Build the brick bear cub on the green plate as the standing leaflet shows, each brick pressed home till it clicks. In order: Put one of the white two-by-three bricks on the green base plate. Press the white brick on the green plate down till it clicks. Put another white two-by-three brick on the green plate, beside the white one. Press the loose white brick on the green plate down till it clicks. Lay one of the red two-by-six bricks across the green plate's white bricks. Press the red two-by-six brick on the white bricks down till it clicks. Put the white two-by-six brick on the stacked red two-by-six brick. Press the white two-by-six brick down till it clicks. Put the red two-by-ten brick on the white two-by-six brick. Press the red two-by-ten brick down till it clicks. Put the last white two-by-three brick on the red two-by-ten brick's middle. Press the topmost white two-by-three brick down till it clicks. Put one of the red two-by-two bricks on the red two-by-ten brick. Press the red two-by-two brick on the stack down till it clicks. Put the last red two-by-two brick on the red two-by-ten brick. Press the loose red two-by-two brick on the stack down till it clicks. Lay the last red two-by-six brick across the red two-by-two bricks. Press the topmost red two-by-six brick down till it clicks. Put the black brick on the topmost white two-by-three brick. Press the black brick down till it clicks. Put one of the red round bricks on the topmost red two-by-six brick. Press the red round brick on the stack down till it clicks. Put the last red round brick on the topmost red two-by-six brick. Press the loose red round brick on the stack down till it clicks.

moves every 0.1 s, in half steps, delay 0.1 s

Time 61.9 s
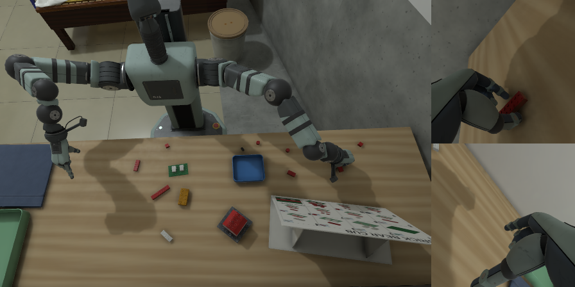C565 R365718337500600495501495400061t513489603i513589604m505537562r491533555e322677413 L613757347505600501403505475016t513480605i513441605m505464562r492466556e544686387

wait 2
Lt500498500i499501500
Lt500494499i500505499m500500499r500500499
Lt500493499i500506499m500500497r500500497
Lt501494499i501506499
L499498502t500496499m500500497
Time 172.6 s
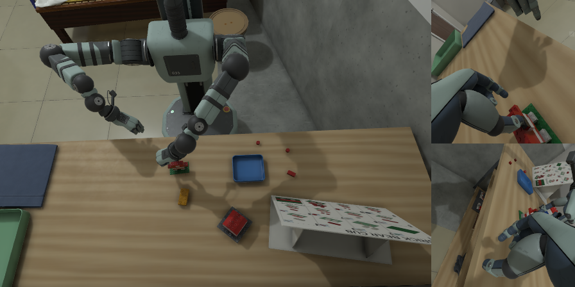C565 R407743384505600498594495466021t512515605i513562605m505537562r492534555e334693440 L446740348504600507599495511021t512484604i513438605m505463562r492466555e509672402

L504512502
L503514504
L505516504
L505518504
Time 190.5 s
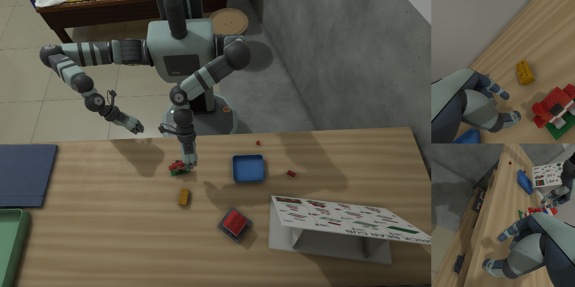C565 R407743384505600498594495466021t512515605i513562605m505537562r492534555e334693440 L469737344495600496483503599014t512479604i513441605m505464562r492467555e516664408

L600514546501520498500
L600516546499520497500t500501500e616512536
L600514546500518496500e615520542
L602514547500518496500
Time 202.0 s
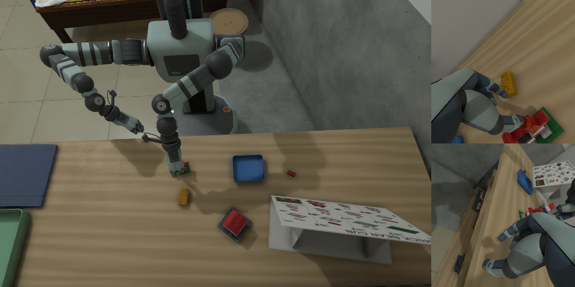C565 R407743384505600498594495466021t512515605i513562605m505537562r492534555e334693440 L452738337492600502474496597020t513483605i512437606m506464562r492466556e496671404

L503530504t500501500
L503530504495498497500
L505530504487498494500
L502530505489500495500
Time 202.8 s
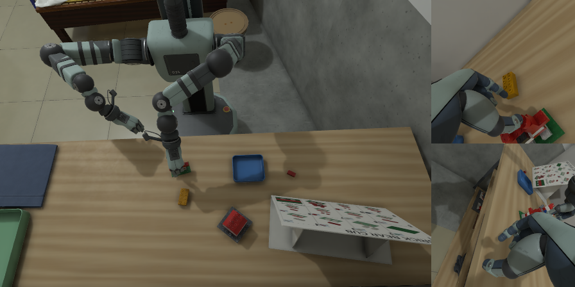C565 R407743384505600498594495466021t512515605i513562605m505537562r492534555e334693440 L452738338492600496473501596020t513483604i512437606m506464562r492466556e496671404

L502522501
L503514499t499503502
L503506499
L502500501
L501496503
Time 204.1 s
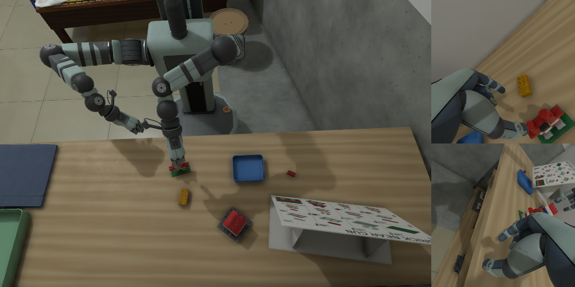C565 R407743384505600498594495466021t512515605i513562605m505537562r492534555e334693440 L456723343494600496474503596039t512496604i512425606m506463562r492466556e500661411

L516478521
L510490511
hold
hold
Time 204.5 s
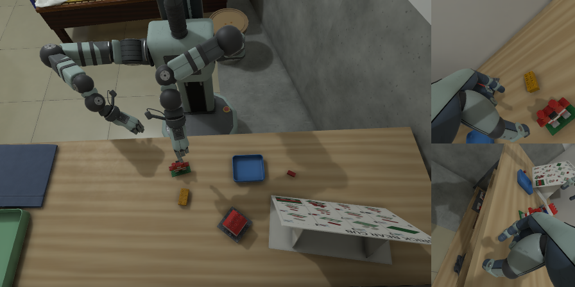C565 R407743384505600498594495466021t512515605i513562605m505537562r492534555e334693440 L459717347494600496474502596041t513497605i512424606m506463562r492466556e504656415

L501500503
hold
hold
hold
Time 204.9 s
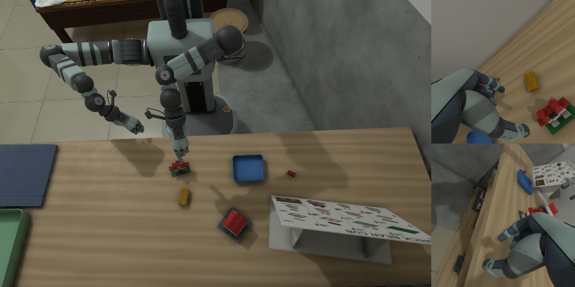C565 R407743384505600498594495466021t512515605i513562605m505537562r492534555e334693440 L459717347494600496474502596041t513497605i512424606m506463562r492466556e504656415

hold
hold
hold
hold
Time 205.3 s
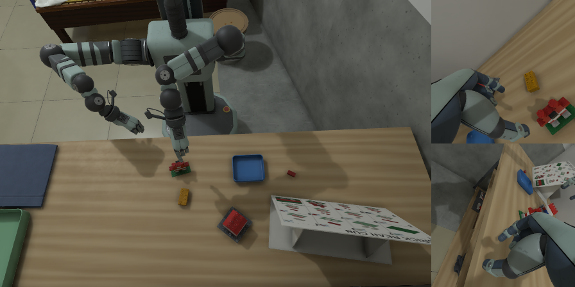C565 R407743384505600498594495466021t512515605i513562605m505537562r492534555e334693440 L459717347494600496474502596041t513497605i512424606m506463562r492466556e504656415

done
